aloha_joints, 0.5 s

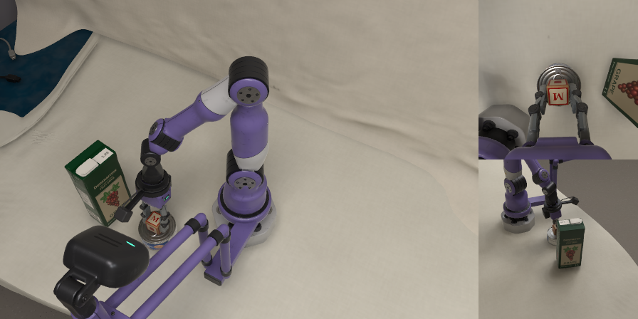R joints -28 -7 146 -11 36 -55, 153 131 824, 0 18 -98, 100 1 0, 33. Camera -244 468 1680, 29 -53 -79, -88 -48 0
[-0.493, -0.120, 2.545, -0.197, 0.620, -0.964, 0.40]

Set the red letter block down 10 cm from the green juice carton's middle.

[-0.484, -0.225, 2.497, -0.225, 0.772, -0.930, 0.00]
